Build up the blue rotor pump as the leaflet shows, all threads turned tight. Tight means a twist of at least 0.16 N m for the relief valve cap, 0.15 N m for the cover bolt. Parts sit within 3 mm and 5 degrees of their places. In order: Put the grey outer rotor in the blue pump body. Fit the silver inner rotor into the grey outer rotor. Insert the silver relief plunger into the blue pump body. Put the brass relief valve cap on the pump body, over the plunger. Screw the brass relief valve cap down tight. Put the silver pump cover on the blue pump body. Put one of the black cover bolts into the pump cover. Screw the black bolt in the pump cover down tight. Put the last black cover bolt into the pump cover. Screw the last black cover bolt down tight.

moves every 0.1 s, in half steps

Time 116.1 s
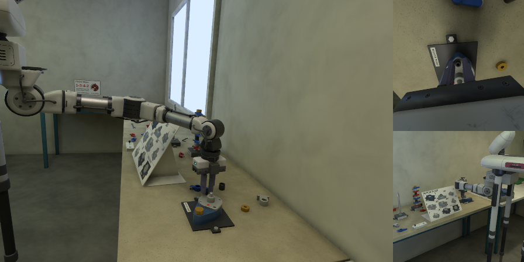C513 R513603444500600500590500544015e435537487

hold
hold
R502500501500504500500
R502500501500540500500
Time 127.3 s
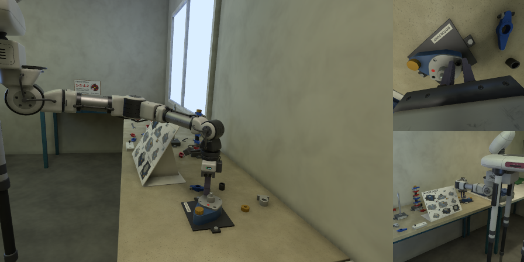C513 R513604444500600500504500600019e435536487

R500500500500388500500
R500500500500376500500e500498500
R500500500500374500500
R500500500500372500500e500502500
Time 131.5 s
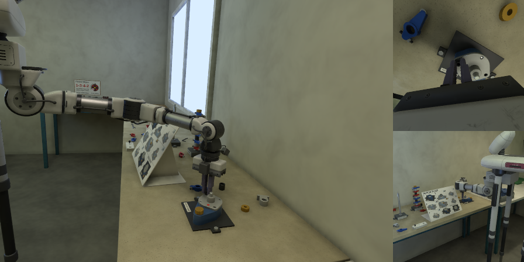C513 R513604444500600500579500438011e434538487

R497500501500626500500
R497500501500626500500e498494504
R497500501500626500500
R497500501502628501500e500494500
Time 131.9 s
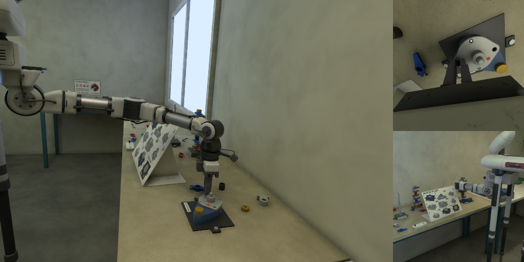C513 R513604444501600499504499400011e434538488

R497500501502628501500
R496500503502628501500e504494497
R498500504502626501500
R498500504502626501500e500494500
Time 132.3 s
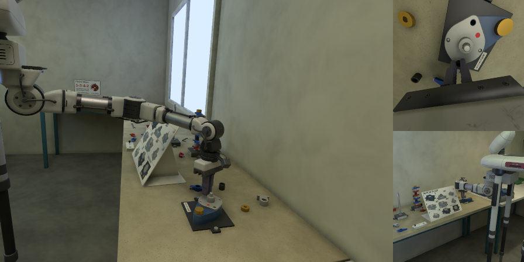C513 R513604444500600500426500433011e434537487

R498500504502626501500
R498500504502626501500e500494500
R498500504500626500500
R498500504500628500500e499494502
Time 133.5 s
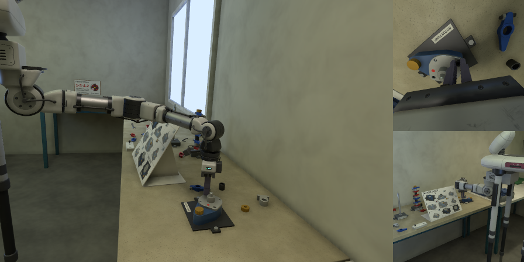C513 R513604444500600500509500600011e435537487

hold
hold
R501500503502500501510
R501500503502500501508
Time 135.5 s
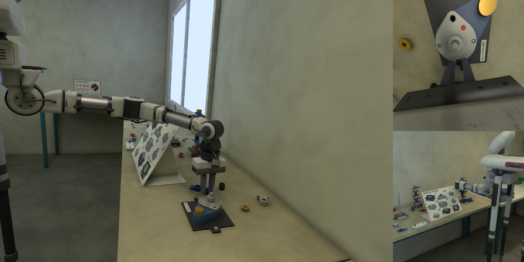C513 R513604444501600500413500451019e434537488

R500500500499374502500
R499500502500374500500
R500500500500374500500e500506500
R500500500500372500500
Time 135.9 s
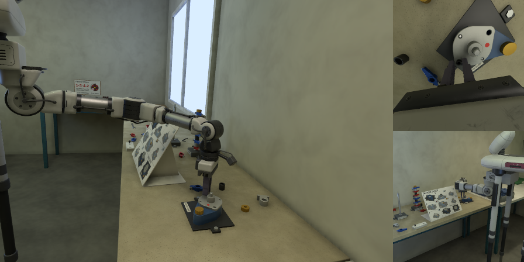C513 R513604444500600500481500402019e434538488

R500500500499372502500e505498496
R500502500499372502500
R500500500500374500500
R500500500500374500500e500504500
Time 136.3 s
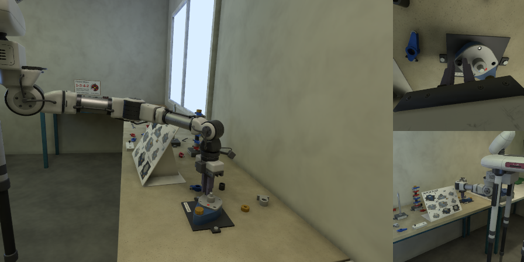C513 R513604444500600500563500423019e434539488

R500500500500374500500
R500500500500372500500e500502500
R498500499500372500500
R500500500500372500500e500502500
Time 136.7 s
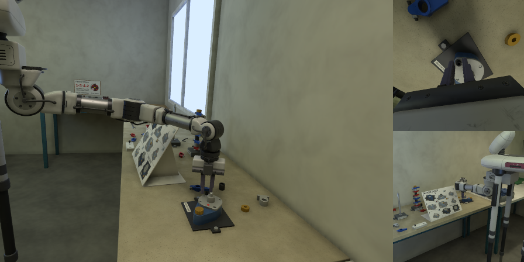C513 R513604444500600500600500499019e434539488

R500500500500384500500
R500500500500426500500
hold
hold
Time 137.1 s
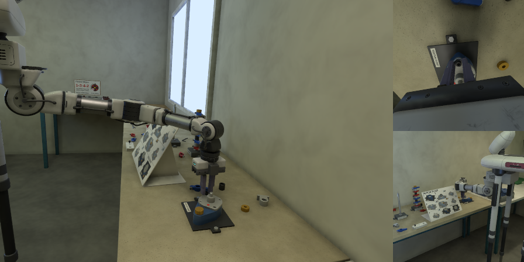C513 R513604444500600500591500542019e434540487

hold
R500500500500500500481
hold
hold
hold
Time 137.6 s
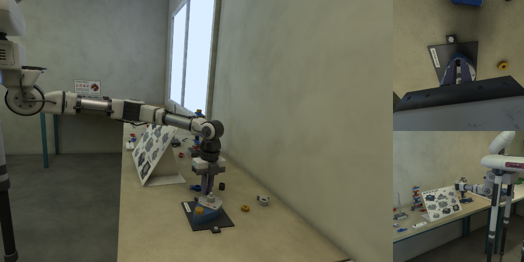C513 R513604444500600500591500542011e434540488

hold
hold
R500500500500510500500
R500500500500550500500e503492499
R500500500500592500500
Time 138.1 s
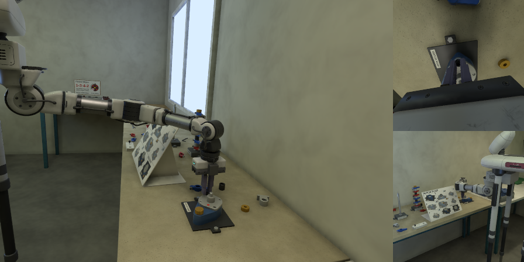C513 R513604444500600500595500530011e434540488

R500500500500616500500e499492502
R500500500500620500500
R498500499500620500500e499492502
R498500499500620500500
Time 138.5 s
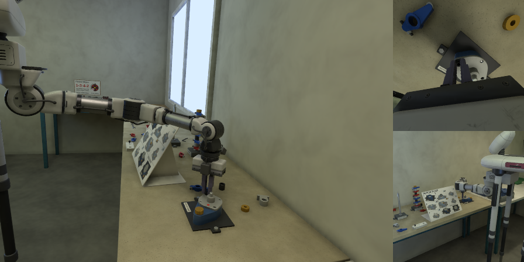C513 R513604444501600500588499452011e434539488

R498500499500620500500
R497500501502620501500e500496500
R497500501502620501500
R497500501502620501500
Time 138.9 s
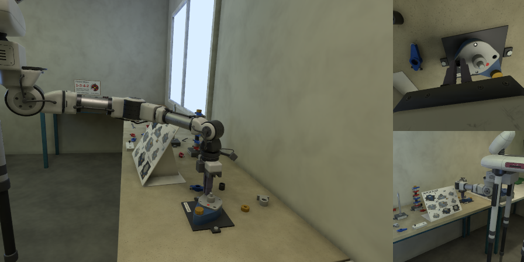C513 R513604444501600500524499403011e434538488

R496500503502620501500e500498500
R496500503502620501500
R496500503502620501500e500494500
R495500504502618501500
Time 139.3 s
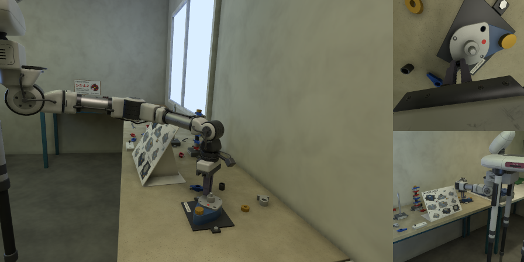C513 R513604443501600499454500411011e434538487

R495500504502618501500e503492499
R497500505502620501500
R497500505502620501500
R497500505502616501500e500498500
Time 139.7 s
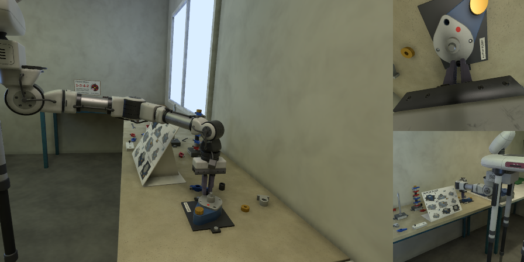C513 R513604443500600499401500483011e434538487

R499500506502602501500
R499500506503584499500
R499500506503566499500e498494504
R499500506500552500500
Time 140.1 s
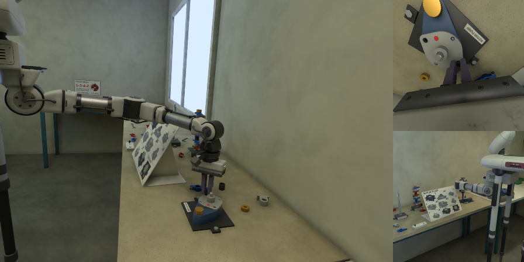C513 R513604443500600500410500543011e435537487

R501500507500538500500
R502500505502530501500
R502500505503522499500
R500500504503516499500
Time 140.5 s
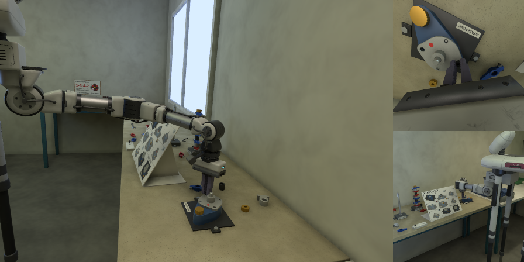C513 R513604443499600500422500562011e435537487

hold
R500500504500504500500
hold
hold
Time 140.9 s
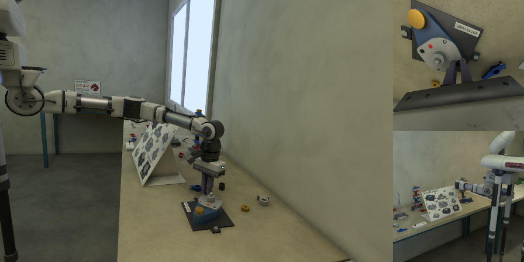C513 R513604444500600500424500565011e435537487

R500500504500506500500
R500500504500514500500
hold
hold
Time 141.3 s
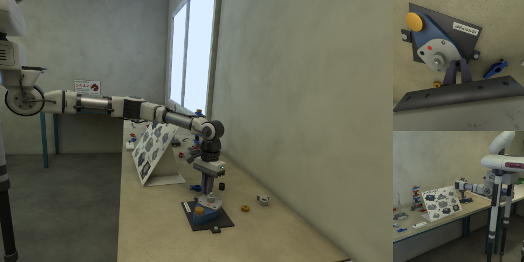C513 R513604444500600499429501570012e434537487

hold
R500500504502510501500
R500500504502516501500
R500500504503514499500
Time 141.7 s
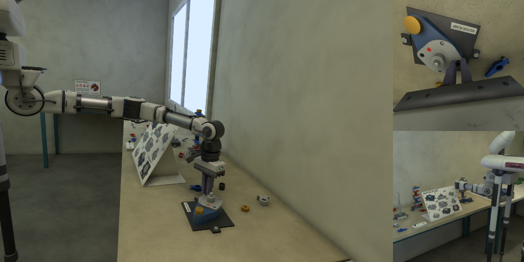C513 R513604444500600499434500575012e435537487

hold
hold
R498500504500510500500
R498500504500522500500e502492501
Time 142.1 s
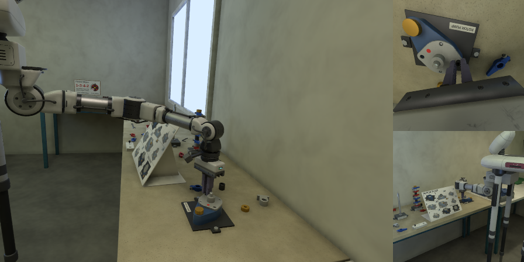C513 R513604444501600500438501579012e434537487

R499500502500528500500
R499500502502526501500
R498500504502518501500
hold
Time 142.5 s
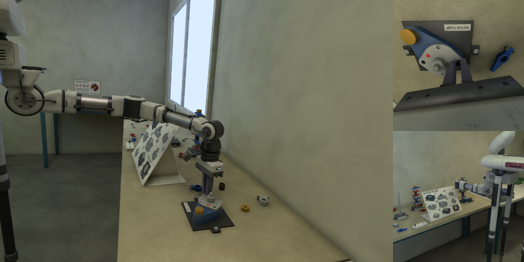C513 R513604444500600500451500587012e435536487

hold
hold
R499500502499510502500
R499500502499520502500
R498500504500528500500
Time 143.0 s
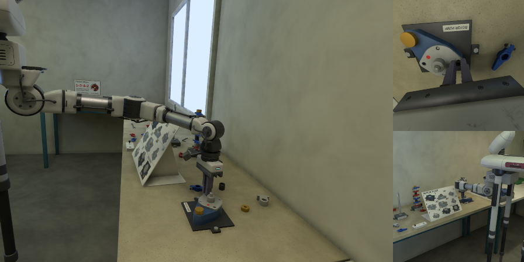C513 R513604444500600499457500590012e435537487

R498500504503526499500
R498500504502518501500
hold
hold
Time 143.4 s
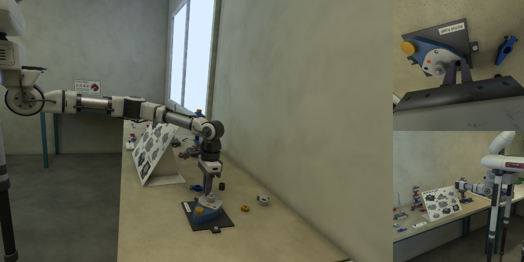C513 R513604444500600500470500595012e435537487

hold
R501500503500510500500
R500500504500520500500
R500500504500526500500
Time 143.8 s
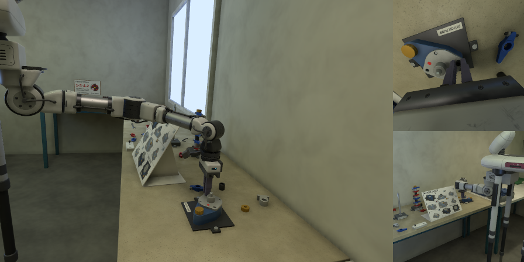C513 R513604444500600499479500598012e435537487

R498500504500526500500e502492501
R498500504502518501500
hold
hold
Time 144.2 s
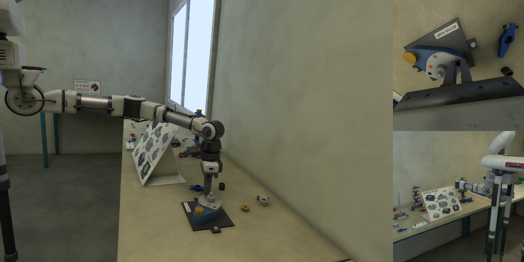C513 R513604444500600500490500599011e435536487

R501500503500508500500
R501500503500520500500
R501500503500526500500
R498500504501526498500
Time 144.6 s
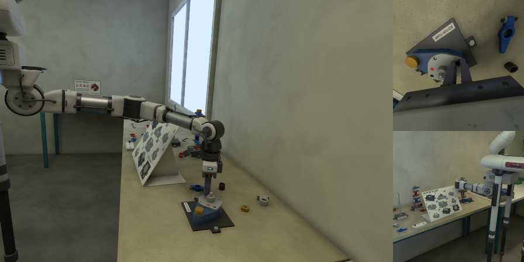C513 R513604444500600500503500600011e435536487

R498500504501518498500
hold
hold
R498500504502504501500
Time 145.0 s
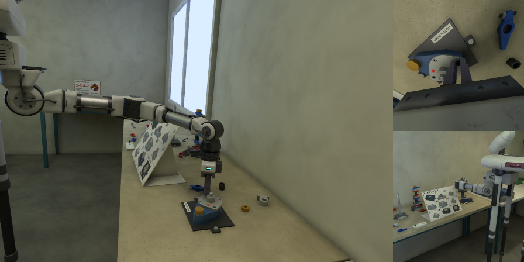C513 R513604444501600500509500600011e434537488

R498500504502508501500
hold
hold
hold
R500500500500500500500
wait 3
R499500502500500500519
hold
hold
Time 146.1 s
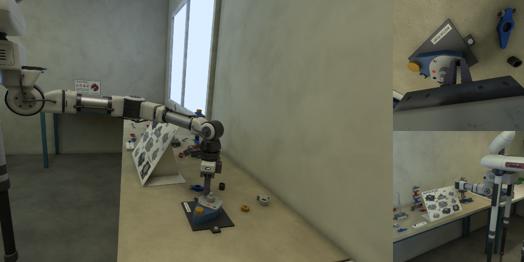C513 R513604444501600500512500599011e434537488

R500500500
hold
hold
R500492500
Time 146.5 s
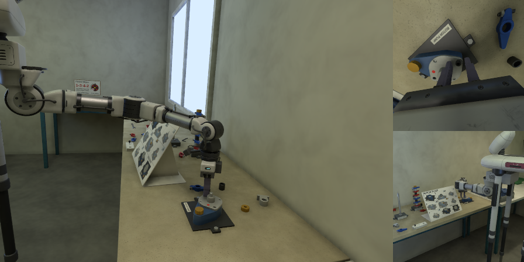C513 R513604444501600500512500599030e434537488

R499476502
R487460504502498501500
R459456510501494503500
R425462516499488502500e463478569
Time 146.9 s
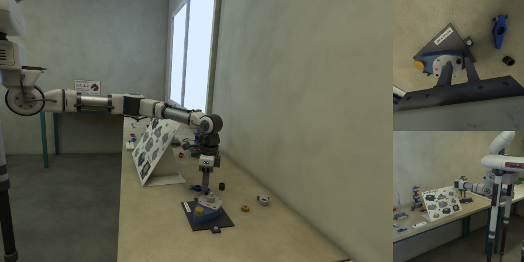C513 R509598444500600500511500599030e433534491

R393474522500482500500e441482594
R371486524500480500500e429484601
R361496526501478503500
R359500529501476503500
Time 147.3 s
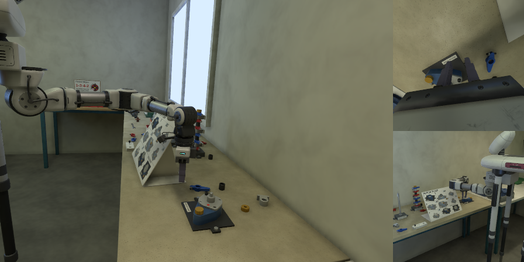C513 R486594449501600500498500600030e420531510

R361502535499474502500
R363504545499472502500e404496579
R369504559499472502500
R376504572501472503500
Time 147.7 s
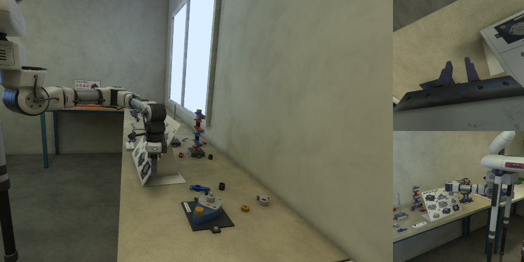C513 R459594457501600500480500598030e401530525

R386506583499470502500e368500565
R394506594499470502500e357496555
R402504605499470502500e347496545
R410504611499468502500e343498530
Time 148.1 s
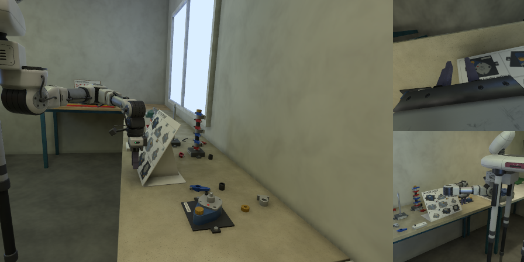C513 R438595475501600500461500592030e373530537

R420504618499468502500e345498518
R427504622499468502500e351492503
R434504626501468503500
R439504628501468503500
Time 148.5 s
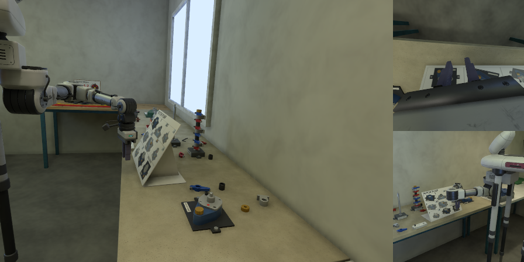C513 R423596499500600499441501581030e342529538

R445502629502470501500
R451502632500470500500e411496477
R454502634500470500500e430496478
R458502636500470500500e451496482
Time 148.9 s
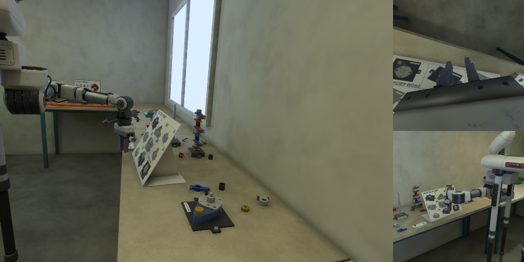C513 R412596525500600499425501567030e323529534

R462502636502470501500e466500487
R467502636502470501500e479498492
R469504637502470501500e492504498
R473504637500472500500e504506505
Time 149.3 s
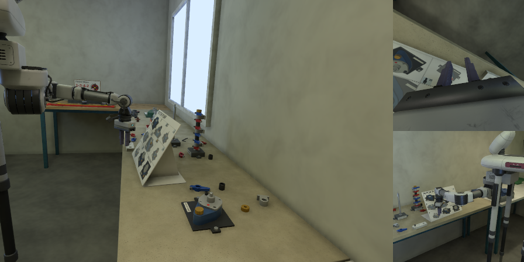C513 R405597552500600499413500550030e318529532

R477502638501474498500e519502507
R478504639503476499500e529504513
R480500640503476499500e541502516
R481502639502476501500
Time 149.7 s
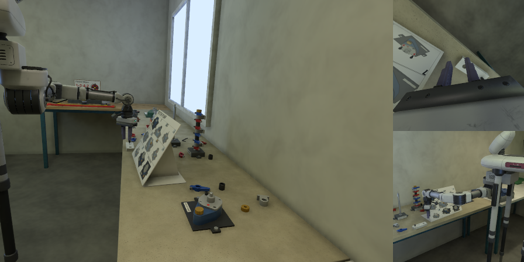C513 R400598580500600499406501534030e324530534

R482504637502478501500
R484508624502482501500
R487514601503486499500
R493520571503490499500
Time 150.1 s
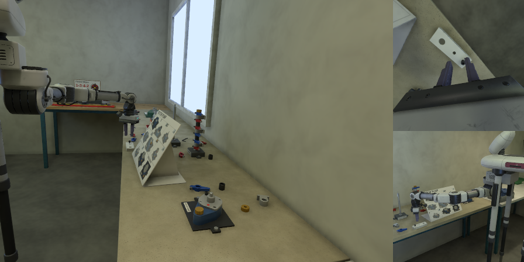C513 R396599602500600498402500522030e337533538

R500522536e535506507
R504518511
hold
hold
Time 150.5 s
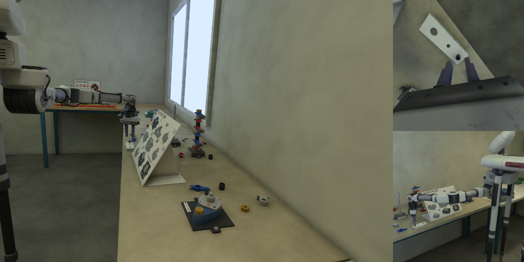C513 R395603609500600499402500519030e341534538

hold
hold
hold
R501518498
R501536498
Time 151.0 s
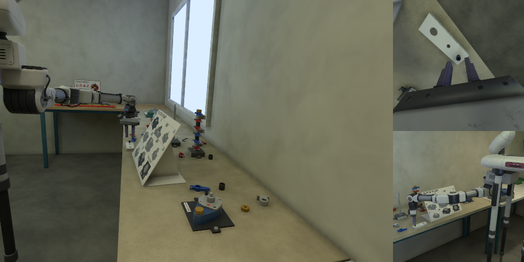C513 R395605609500600500402500519030e341535538

R501540498
R502526501
R500512500
R500504500
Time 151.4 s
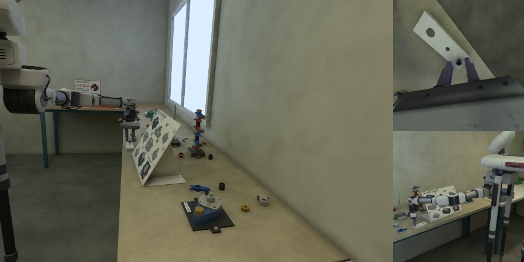C513 R395609609500600499402500519030e342538538

hold
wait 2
R500500500500498500470
hold
hold
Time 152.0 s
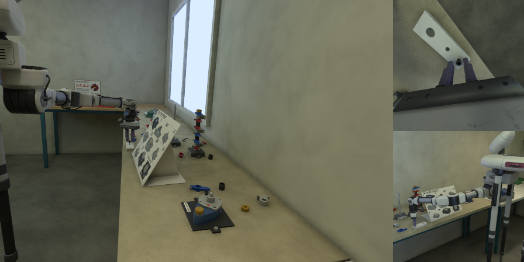C513 R395609609500600499402500518016e342538538

hold
hold
hold
R500490500
R500472500
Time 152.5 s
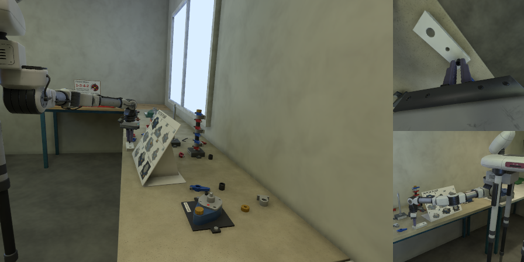C513 R395609609500600499402500518011e342538538

R502452492500496500500
R506440476500486500500e474464498
R512442446500474500500e455460495
R519450409499462502500
